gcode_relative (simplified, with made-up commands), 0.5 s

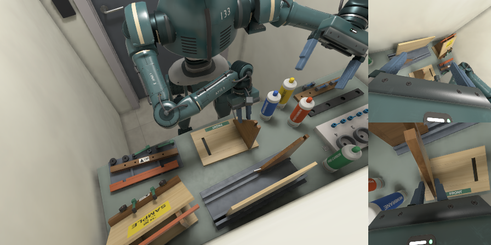R 323 103 131, 40 5 -92, 12 -99 0, 26. L 420 216 442, 56 -58 -59, -44 -81 38, 110. Base. Camera 707 -159 842, -52 2 -86, 21 97 -10

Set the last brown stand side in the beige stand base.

T1 G91 G1 X9.4 Y-10.6 Z51.7 A-2.0 B2.7 C11.8 S29.6
